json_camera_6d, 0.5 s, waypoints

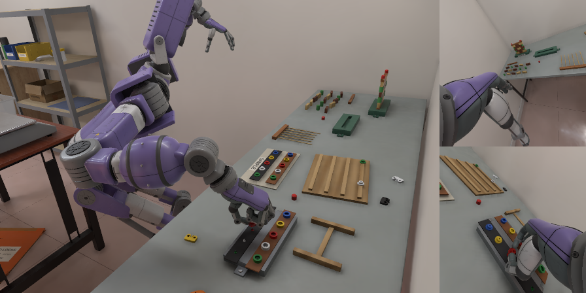R 79 190 767, 6 90 43, 99 0 -13, 5, tips 18 32 107, 18 60 108, 6 44 66, -10 42 58. L 0 -453 1489, 6 90 43, -99 11 -9, 96, tips 15 12 123, 21 -106 124, 4 -106 125, -13 -107 122. Camera 541, -6 -90 -43
{"right": {"position": [0.079, 0.190, 0.767], "rotation": [0.118, -0.435, 0.892, 0.991, -0.004, -0.133], "gripper": 0.005, "thumb": [0.018, 0.032, 0.107], "index": [0.018, 0.060, 0.108], "middle": [0.006, 0.044, 0.066], "ring": [-0.010, 0.042, 0.058]}, "left": {"position": [0.000, -0.453, 1.489], "rotation": [0.132, 0.419, -0.898, -0.989, 0.113, -0.093], "gripper": 0.096, "thumb": [0.015, 0.012, 0.123], "index": [0.021, -0.106, 0.124], "middle": [0.004, -0.106, 0.125], "ring": [-0.013, -0.107, 0.122]}}

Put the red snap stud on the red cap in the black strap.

{"right": {"position": [0.080, 0.202, 0.773], "rotation": [0.118, -0.435, 0.892, 0.991, -0.004, -0.133], "gripper": 0.000, "thumb": [0.017, 0.035, 0.106], "index": [0.019, 0.055, 0.106], "middle": [0.006, 0.045, 0.066], "ring": [-0.010, 0.042, 0.058]}, "left": {"position": [0.000, -0.453, 1.489], "rotation": [0.132, 0.419, -0.898, -0.989, 0.113, -0.093], "gripper": 0.096, "thumb": [0.015, 0.012, 0.123], "index": [0.021, -0.106, 0.124], "middle": [0.004, -0.106, 0.125], "ring": [-0.013, -0.107, 0.122]}}
